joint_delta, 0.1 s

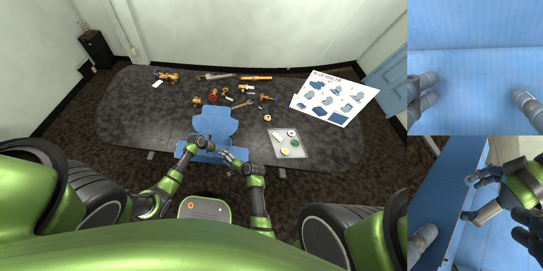R joints -4 -23 114 18 -75 -49, 416 -74 846, 58 69 -43, 28 32 90, 77, tips 0 -49 146, 12 45 147, -12 46 147. L joints -20 0 90 36 -68 88, 499 22 772, 32 0 -95, -12 -99 -4, 76, tips 0 47 146, 12 -46 147, -12 -46 147. Torso joints 655. Base. Camera 94 8 1645, 50 6 -86, 13 -99 0

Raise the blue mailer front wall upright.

R504542458502505495493t500508500i500500500m500500500 L500500481502507492499t500501501i500500500m500504501 T499 B500500500
